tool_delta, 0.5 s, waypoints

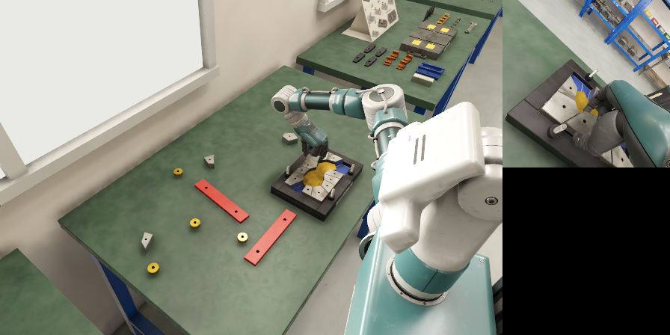R 231 791 893, 6 100 -4, 87 -7 -49, 22, tips 15 21 124, 14 71 125, 7 45 63, -10 42 56, -22 42 51. Base. Camera 1696, 2 69 72, 100 -2 0

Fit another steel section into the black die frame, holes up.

R500497506500499501484t502522495i503477494m500499500r501500501l501499501 B500500500
